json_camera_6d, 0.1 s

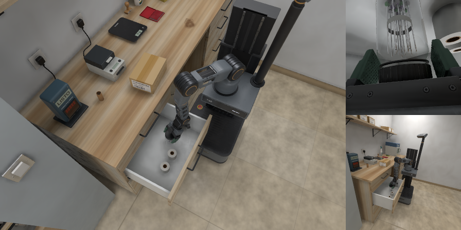R -18 140 1531, -43 67 61, 54 73 -41, 84. Camera 1964, 0 -49 -87
{"arm": {"position": [-0.018, 0.140, 1.531], "rotation": [0.719, -0.152, 0.678, 0.545, 0.729, -0.414], "gripper": 0.084}}

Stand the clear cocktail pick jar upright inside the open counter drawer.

{"arm": {"position": [-0.018, 0.141, 1.531], "rotation": [0.719, -0.153, 0.678, 0.545, 0.729, -0.414], "gripper": 0.094}}
